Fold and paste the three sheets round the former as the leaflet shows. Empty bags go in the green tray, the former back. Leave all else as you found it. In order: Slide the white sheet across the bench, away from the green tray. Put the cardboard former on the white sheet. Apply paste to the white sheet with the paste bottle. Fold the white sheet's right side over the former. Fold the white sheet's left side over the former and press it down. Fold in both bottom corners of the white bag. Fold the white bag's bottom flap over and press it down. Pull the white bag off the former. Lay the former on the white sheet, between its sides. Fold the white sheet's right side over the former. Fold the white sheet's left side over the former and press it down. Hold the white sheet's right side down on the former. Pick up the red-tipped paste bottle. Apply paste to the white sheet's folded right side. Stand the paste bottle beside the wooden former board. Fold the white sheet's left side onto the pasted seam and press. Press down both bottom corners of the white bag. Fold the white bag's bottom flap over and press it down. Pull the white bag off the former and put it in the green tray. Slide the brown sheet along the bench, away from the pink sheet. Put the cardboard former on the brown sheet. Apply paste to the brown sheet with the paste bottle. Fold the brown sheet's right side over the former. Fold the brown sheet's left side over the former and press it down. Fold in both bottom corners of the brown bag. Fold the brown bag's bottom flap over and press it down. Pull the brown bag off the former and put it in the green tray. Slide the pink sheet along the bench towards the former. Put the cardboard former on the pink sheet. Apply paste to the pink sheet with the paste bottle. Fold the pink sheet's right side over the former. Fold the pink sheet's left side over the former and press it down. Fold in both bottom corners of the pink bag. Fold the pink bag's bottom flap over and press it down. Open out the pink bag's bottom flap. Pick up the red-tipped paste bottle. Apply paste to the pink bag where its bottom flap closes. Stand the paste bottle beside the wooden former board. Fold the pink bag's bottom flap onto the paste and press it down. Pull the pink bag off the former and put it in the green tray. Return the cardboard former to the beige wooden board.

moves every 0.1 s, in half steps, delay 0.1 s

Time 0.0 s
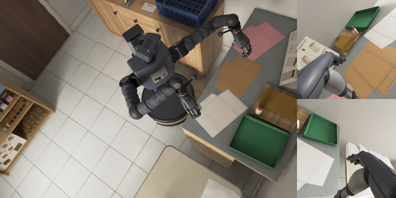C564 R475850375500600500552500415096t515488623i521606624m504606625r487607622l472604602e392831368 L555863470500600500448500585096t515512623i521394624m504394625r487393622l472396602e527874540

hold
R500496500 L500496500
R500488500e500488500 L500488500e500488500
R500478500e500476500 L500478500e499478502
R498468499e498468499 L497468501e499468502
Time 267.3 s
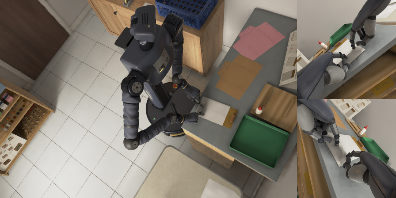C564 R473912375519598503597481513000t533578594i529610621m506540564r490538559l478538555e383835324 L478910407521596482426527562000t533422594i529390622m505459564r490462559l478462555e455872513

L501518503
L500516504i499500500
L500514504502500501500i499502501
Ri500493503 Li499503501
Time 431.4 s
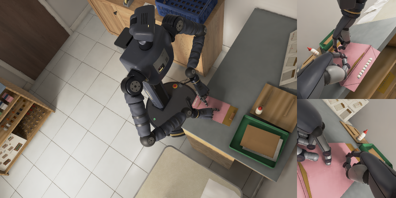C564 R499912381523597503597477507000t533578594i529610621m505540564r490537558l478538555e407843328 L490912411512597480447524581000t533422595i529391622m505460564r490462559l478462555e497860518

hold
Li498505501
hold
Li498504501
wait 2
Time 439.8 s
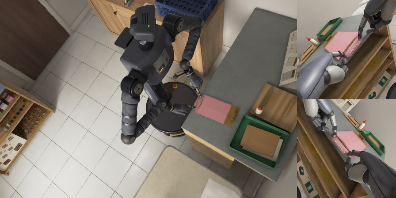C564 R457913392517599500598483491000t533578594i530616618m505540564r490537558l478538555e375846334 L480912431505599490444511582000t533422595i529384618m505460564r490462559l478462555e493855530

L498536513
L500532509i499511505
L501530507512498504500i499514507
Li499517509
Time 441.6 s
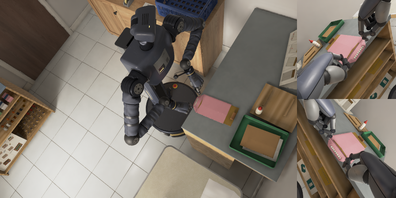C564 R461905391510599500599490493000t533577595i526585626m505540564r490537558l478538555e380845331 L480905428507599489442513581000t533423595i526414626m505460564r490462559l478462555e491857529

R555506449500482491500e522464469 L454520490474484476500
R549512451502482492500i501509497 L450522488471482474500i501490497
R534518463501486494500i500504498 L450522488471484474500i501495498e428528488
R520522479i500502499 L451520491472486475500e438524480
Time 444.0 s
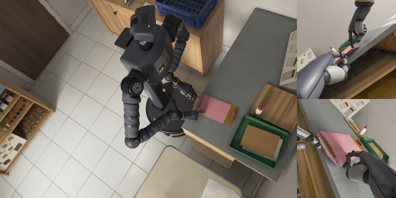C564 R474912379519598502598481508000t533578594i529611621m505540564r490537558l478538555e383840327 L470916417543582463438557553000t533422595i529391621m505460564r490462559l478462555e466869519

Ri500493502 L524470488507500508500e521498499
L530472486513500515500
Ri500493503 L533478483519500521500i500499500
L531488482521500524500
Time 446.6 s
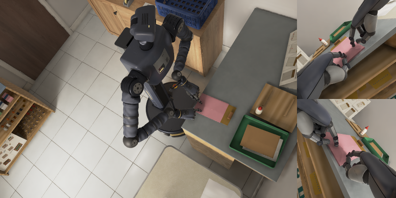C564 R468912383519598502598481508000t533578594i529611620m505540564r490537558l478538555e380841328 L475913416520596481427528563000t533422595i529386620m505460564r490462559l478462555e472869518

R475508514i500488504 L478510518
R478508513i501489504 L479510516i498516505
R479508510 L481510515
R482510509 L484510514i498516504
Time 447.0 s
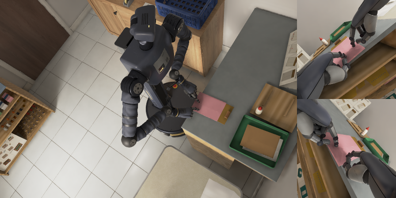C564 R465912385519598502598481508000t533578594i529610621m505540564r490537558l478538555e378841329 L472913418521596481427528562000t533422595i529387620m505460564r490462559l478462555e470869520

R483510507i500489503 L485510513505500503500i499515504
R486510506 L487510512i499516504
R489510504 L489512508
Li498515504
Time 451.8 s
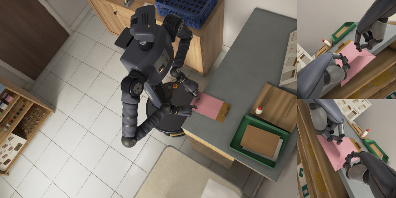C564 R464906388518598502598482508000t533578594i527601623m505540564r490537558l478538555e378840328 L477903417518597484426524563000t533422595i528399624m505460564r490462559l478462555e473869518

R478472554501508462500i501507498 L593460484504496504500e561492477
R474470561500510455500e446534554 L593462480504496506500
R474468565499512453500e453536559 L586470463505494507500
R475470563501510453500 L575480444505492507500
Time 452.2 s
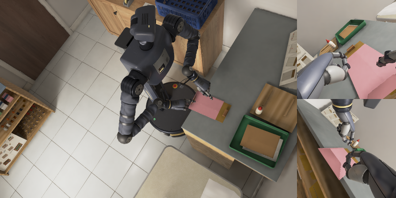C564 R461899398543590500590457502000t533578594i529609621m505540564r490537558l478538555e368846337 L498895414514598488423519561000t533422595i529390621m505460564r490462559l478462555e486867513

R478474558501508458500 L566488426504490506500
R480478548500508464500 L562492417505488507500
R487486530502504479500 L561492414505486507500
L560492416504486506500e524490398
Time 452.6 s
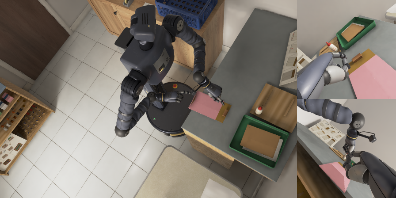C564 R457892410568573496573432496000t533578594i529610621m505540564r490537558l478538555e361853349 L513892399509599493418511556000t533422595i529390621m505460564r490462559l478462555e493868494

R502502501500500500500 L554494424504488504500
L545494437504490504500
L524496465
L507498490
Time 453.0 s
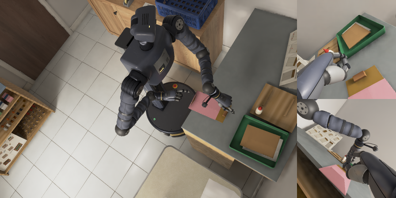C564 R457892411570571496571429495000t533578594i529610621m505540564r490537558l478538555e361854350 L525890381504600498412505548000t533422595i529390621m505460564r490462559l478462555e497865472

hold
hold
R500500500
hold
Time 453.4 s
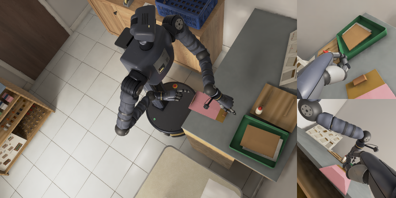C564 R456892412570571496571429495000t533578594i529610621m505540564r490537558l478538555e361854350 L526890381504600498412505548000t533422595i529390621m505460564r490462559l478462555e497865472

L500502500
hold
hold
hold
R499506479500498509500 L486502520498504499500
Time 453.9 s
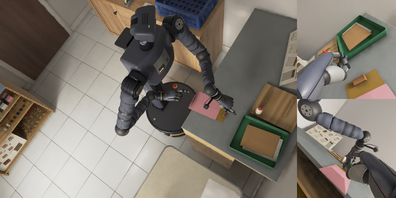C564 R456892412570571496571430495000t533578594i529610621m505540564r490537558l478538555e361854350 L526890381505600497412505548000t533422595i529390621m505460564r490462559l478462555e497865472

R498510459500498518500 L468504542497508496500
R499514444501498525500 L453504562496512494500
R498518436501496530500 L446504571495514493500e488510590
R499518430502494532500 L444506577494514495500
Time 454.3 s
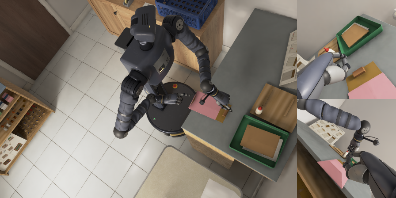C564 R456894404561579497579439496000t533578594i529610621m505540564r490537558l478538555e360848344 L520891389507600495415508553000t533422595i529390621m505460564r490462559l478462555e495867482

R501518431501494534500 L443508579496516496500
R507520441499494533500 L443508579496516494500
R515524456500494531500 L441508578496514494500e482486598
R527528478500492531500 L440508575495514493500e484478595
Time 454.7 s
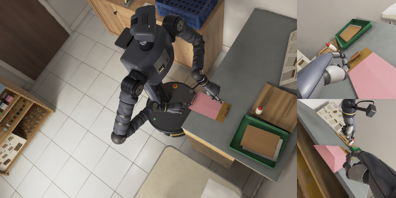C564 R456900388537593500593463501000t533578594i529610621m505540564r490537558l478538555e364837331 L505892408512599490424516563000t533422595i529390621m505460564r490462559l478462555e490866510

R535530497499490529500 L438510570495512493500
R530532506500490522500 L430514554495508493500
R521534506502492514500 L421516541493504492500
R509530504501496507500e525510499 L412518528489500490500
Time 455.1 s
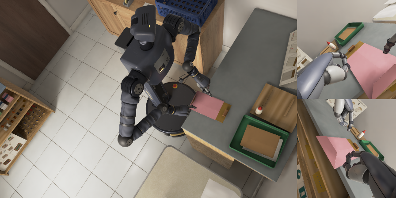C564 R462907387519598501598481508000t533578594i529610621m505540564r490537558l478538555e375841329 L491894422517597484430523567000t533422595i529390621m505460564r490462559l478462555e481863526

R500526500 L407522516490498488500e431504521
R496520498 L406524513490496488500e431508512
R496514498 L409524512488496487500e432506511
L421530510490498488500e444504505
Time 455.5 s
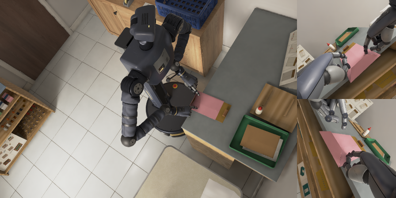C564 R463911388518598502598482509000t533578594i528611621m505540564r490537558l478538555e376842330 L473898425524594477431533564000t533422595i529390621m505460564r490462559l478462555e469864529

Ri500497501 L437538504491498491500e458504499
L464542500492498494500e477504493
Ri500496502 L487542498
Ri500495502 L498526499498500499500
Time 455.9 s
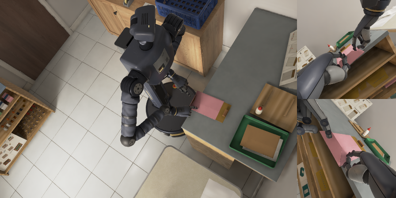C564 R462912387519598502598481509000t533578594i529613620m505540564r490537558l478538555e376841330 L459907426532590471433543560000t533422595i529390621m505460564r490462559l478462555e459865529

hold
Ri500494502
hold
hold
Ri500494503
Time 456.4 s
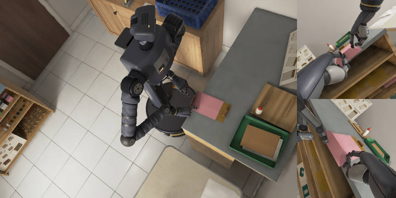C564 R463912387519598502598481509000t533578594i529612621m505540564r490537558l478538555e376842330 L459909426532590470433544560000t533422595i529390621m505460564r490462559l478462555e460865529

R498508499 L501500498
Ri500493503
Ri500494502
Ri500493502
Ri500494502
Ri500493502
L506498496
L519498489
L529498483
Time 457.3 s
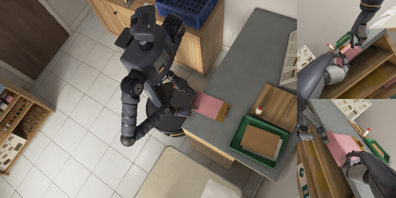C564 R463912388519598502598480509000t533578594i529611621m505540564r490537558l478538555e376842330 L459909425532590470433544560000t533422595i529390621m505460564r490462559l478462555e460865529

Ri499492503 L532498480504500502500
L534498481509500509500
L530500484516500517500
L528504485516500517500
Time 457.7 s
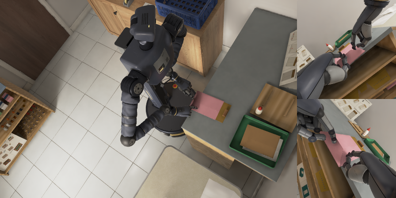C564 R463912388519598502598480509000t533578594i529611621m505540564r490537558l478538555e376842330 L467909421528593475431538562000t533422595i529390621m505460564r490462559l478462555e463867525

L522508487512500513500
L516512490507500508500
Ri500492503 L508516497
L504516502
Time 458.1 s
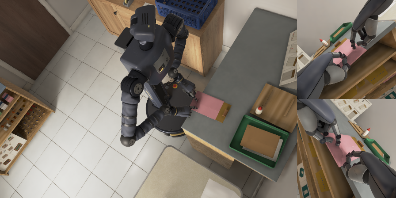C564 R463912388519598502598480509000t533578594i529611621m505540564r490537558l478538555e376842330 L470911419520596482428527565000t533422595i529390621m505460564r490462559l478462555e465868523

L502516505502500501500
Ri500491503 L500514504e509500500
L501512503i500503501e507502499
Li499505502
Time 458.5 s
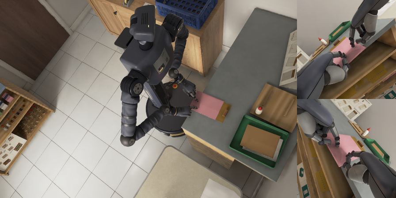C564 R463912388519598502598480509000t533578594i529611621m505540564r490537558l478538555e376842330 L470913420520596482429527565000t533422595i529386620m505460564r490462559l478462555e466868523

hold
hold
L502512501i499506503
L501514503
Ri499490503 Li499508503
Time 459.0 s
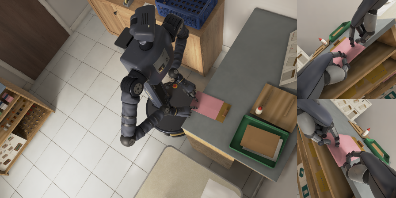C564 R463912388520598502598480508000t533578594i529610621m505540564r490537558l478538555e376842330 L470913420520596481429528564000t533422595i530386619m505460564r490462559l478462555e466868523

Li498509504
Li498510504
Li498511504
Li498512504
Li498513504
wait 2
Ri500491503 Li498512505
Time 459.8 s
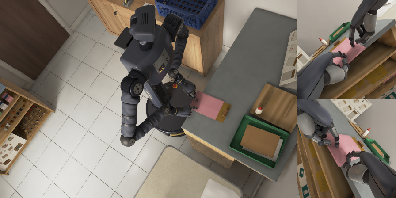C564 R463912388520598502598480509000t533578594i529610621m505540564r490537558l478538555e376842330 L470913420521596480429529564000t533422595i529387620m505460564r490462559l478462555e466868523

hold
Li498513505
Li498515505
hold
hold
Ri500490503 Li497516505
hold
Li497516505
Li497517505
hold
Li497518505
hold
Li497518505
Ri499491503
Li497518505
Li497519505
hold
hold
hold
Li497519505
hold
Li497520505
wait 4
Li497520505
hold
Ri499490503 L500514504
L505502498
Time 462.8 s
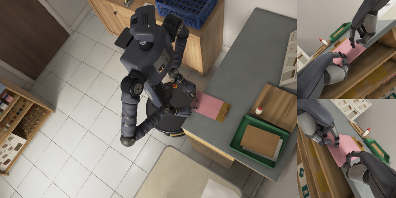C564 R463912388520598502598480509000t533578594i529610621m505540564r490537558l478538555e376842330 L471913419521596480429529564000t533422595i529390621m505460564r490462559l478462555e466868523

L510486489i497520505
L508472493
L503466499i498514502
L500474500i501497500
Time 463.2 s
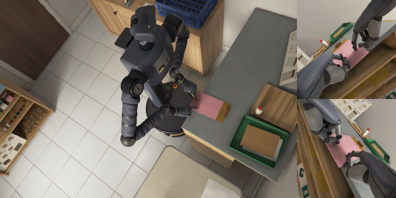C564 R463912388520598502598480509000t533578594i529609621m505540564r490537558l478538555e376842330 L472908418519596482428526565000t533422595i526409626m505460564r490462559l478462555e466868521

Li502487498
Ri500491502 Li502485497
Li501489497
Li501492497
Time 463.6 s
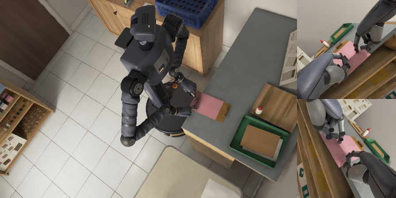C564 R463912388519598502598480509000t533578594i529609621m505540564r490537558l478538555e376842330 L472906418519597483428526565000t533422595i528397624m505460564r490462559l478462555e466869521

Ri499490503 Li501494498
hold
Ri499489503
hold
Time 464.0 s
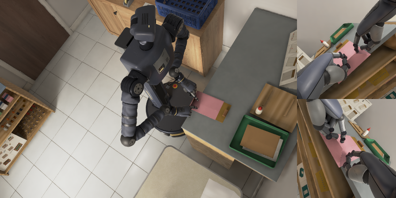C564 R463912388519598502598481508000t533578594i529609621m505540564r490537558l478538555e376842330 L472906418519597483428526565000t533422595i529390622m505460564r490462559l478462555e466869521

hold
Ri499489504
L503504504500504500500
L505508512500510500500
